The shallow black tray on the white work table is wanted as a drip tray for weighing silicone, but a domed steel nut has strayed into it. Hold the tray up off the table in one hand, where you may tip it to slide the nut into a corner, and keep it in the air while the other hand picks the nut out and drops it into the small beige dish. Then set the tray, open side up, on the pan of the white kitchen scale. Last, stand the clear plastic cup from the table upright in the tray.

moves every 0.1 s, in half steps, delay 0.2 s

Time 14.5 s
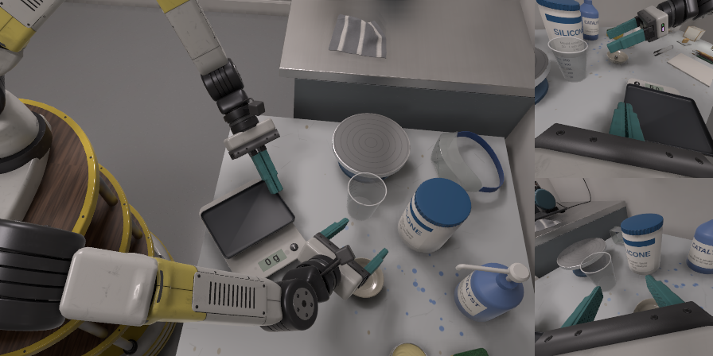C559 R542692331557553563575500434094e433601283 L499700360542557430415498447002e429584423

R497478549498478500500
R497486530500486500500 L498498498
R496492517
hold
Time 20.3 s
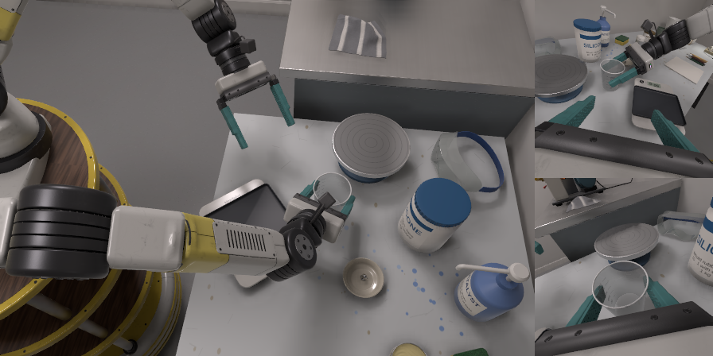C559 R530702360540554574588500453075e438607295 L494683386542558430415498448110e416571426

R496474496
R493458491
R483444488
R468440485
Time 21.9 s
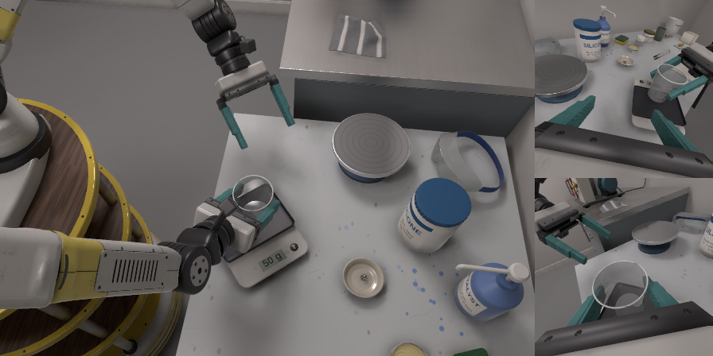C559 R488688350540554574588500453074e418577276 L494683385542558430415498448110e416571426

R496500498
hold
hold
R498504498
R498510500
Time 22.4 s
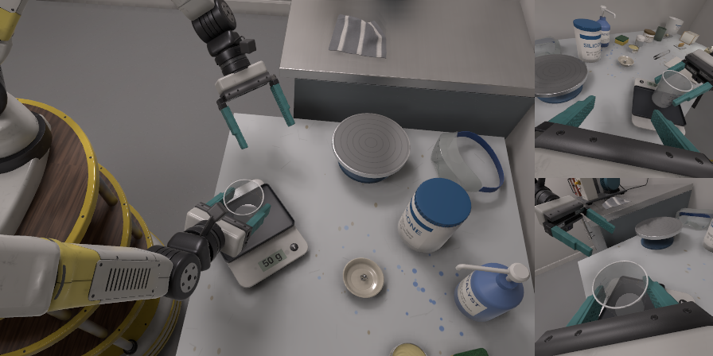C559 R484690349539554574588500453074e418578275 L494683385542558430415498448110e416571426

R498516500
R498522500
R498520498
R498516498
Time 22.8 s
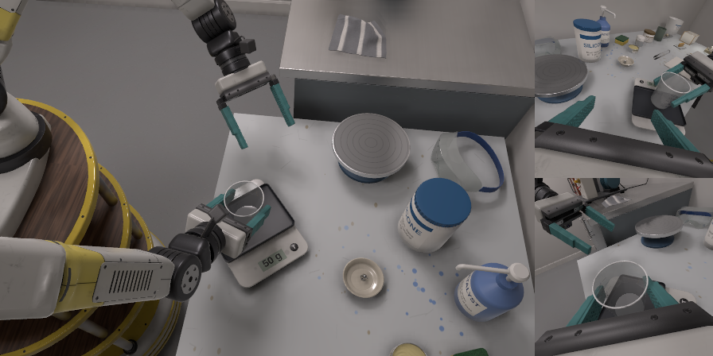C559 R484692349539554574588500453074e419579274 L494683385542558430415498448110e416571426

R498512498
R498506498
hold
hold
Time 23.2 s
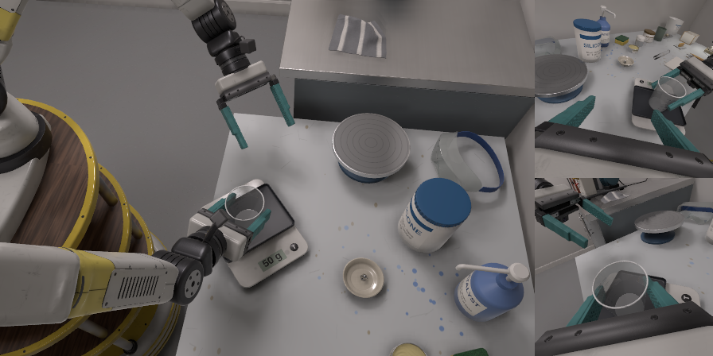C559 R484696349539554574588500453074e421583274 L494683385542558430415498448110e416571426

hold
hold
R498500502
hold
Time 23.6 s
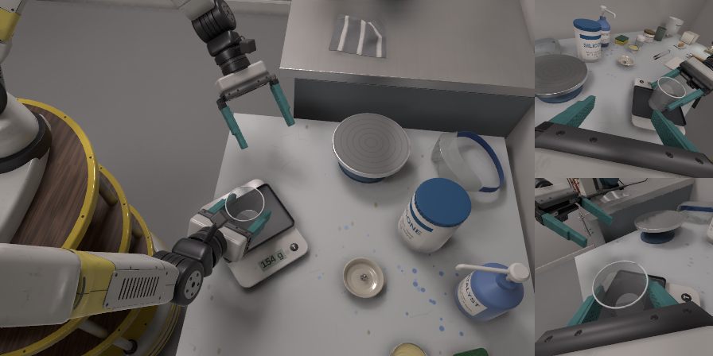C559 R484697349539554574588500453074e421583274 L494683385542558430415498448110e416571426

R496500500
hold
hold
R498500500500500500536
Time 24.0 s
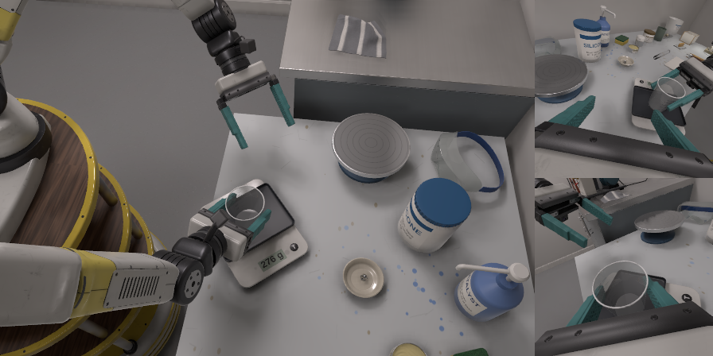C559 R484697350539554574588500453074e421583274 L494683385542558430415498448110e416571426

hold
hold
hold
hold
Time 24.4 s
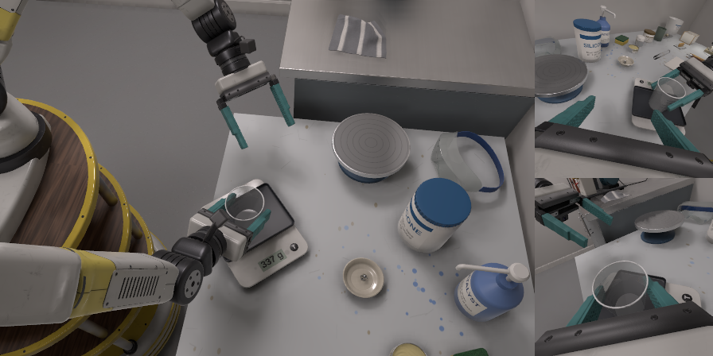C559 R484697350539554574588500453074e421583274 L494683385542558430415498448110e416571426

hold
R498498498
hold
hold
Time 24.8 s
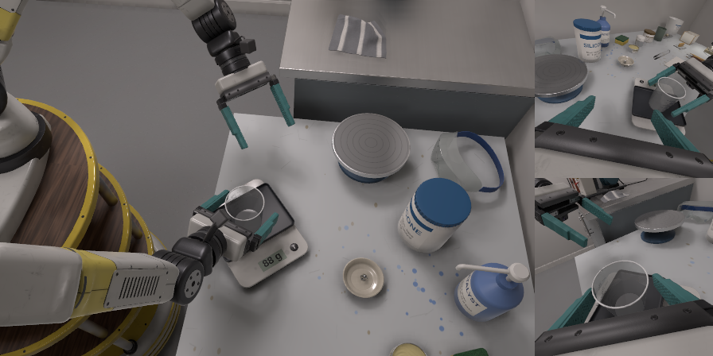C559 R484697350539554574588500453110e421583274 L494683385542558430415498448110e416571426

R495492494
R493482489
R488468481
R483454474
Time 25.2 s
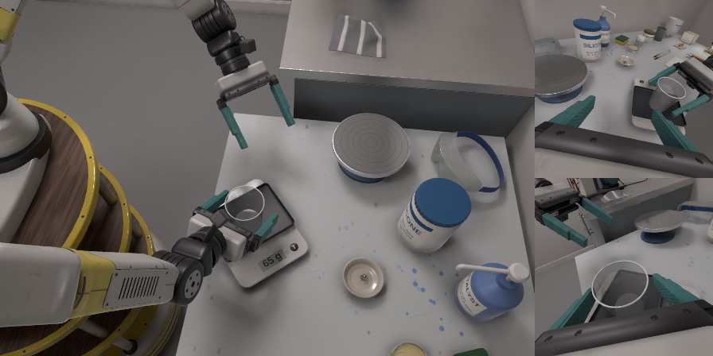C559 R484696349539554574588500453110e421583274 L494683385542558430415498448110e416571426

R478442464
R476434460
R475432458
R478436460
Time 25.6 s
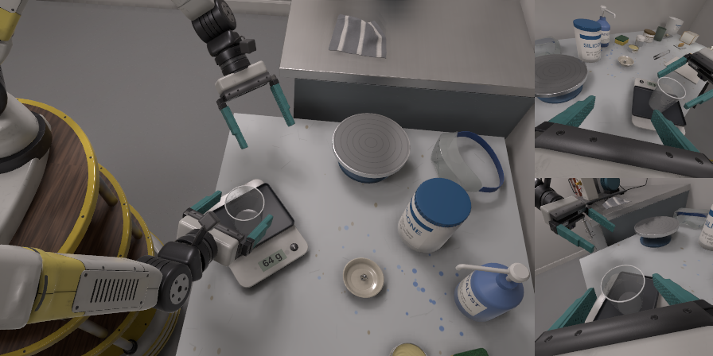C559 R481687343540554574588500453110e414574272 L494683385542558430415498448110e416571426

R481450470
R488466481
R495484490
R498496496
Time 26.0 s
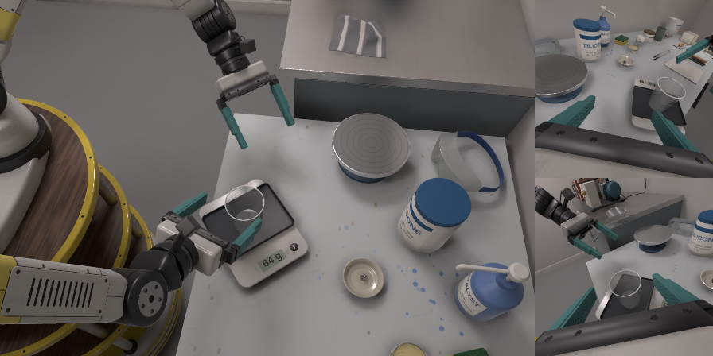C559 R477674335540554574588500453110e402563272 L494683385542558430415498448110e416571426

hold
hold
hold
hold
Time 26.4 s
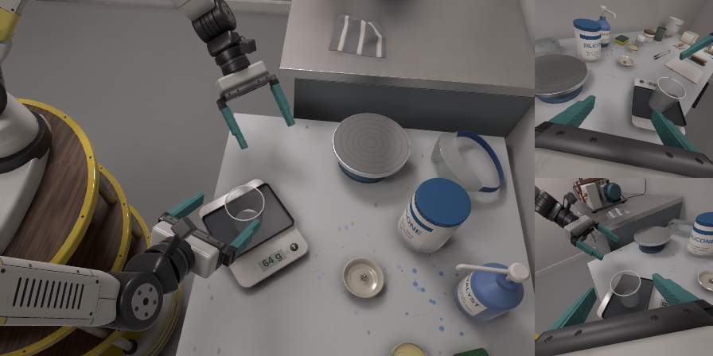C559 R476672334539554574588500453110e400562272 L494683385542558430415498448110e416571426

hold
hold
hold
hold
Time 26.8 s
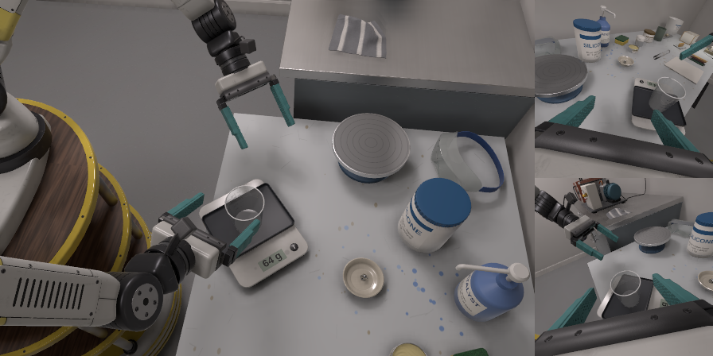C559 R476672334539554574588500453110e400562272 L494683385542558430415498448110e416571426

hold
hold
hold
hold
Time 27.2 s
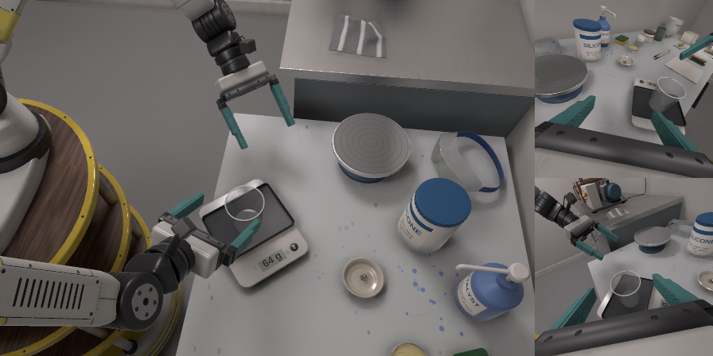C559 R476672334539554574588500453110e400562272 L494683385542558430415498448110e416571426

done
